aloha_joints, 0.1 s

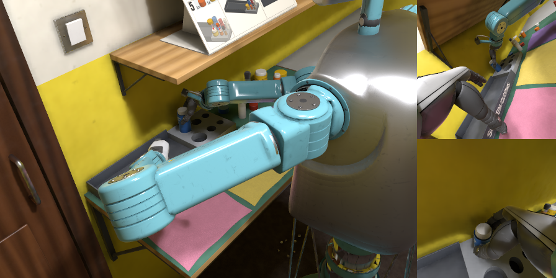R joints 51 -2 -55 70 -12 -77 117, 632 -2 88, 47 35 -81, 63 -77 3, 43, tips 15 17 124, 21 75 126, 4 75 125. L joints 97 75 -124 117 17 -3 59, 459 244 117, 27 -26 -93, -68 63 -37, 96, tips 15 12 123, 21 -106 124, 4 -106 125. Torso joints 337. Base. Camera -217 738 813, 57 -57 -60, -75 -66 -9
[1.697, 1.300, -2.170, 2.037, 0.288, -0.057, 1.034, 1.00, 0.015, 0.012, 0.123, 0.021, -0.106, 0.124, 0.004, -0.106, 0.125, 0.882, -0.033, -0.957, 1.218, -0.215, -1.342, 2.035, 0.45, 0.015, 0.017, 0.124, 0.021, 0.075, 0.126, 0.004, 0.075, 0.125, 0.337, 0.000, 0.000, 0.000]

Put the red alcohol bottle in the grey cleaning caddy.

[1.698, 1.300, -2.170, 2.037, 0.288, -0.057, 1.034, 1.00, 0.015, 0.012, 0.123, 0.021, -0.106, 0.124, 0.004, -0.106, 0.125, 0.882, -0.033, -0.957, 1.218, -0.215, -1.343, 2.035, 0.58, 0.015, 0.011, 0.124, 0.021, 0.082, 0.126, 0.004, 0.082, 0.125, 0.337, 0.000, 0.000, 0.000]
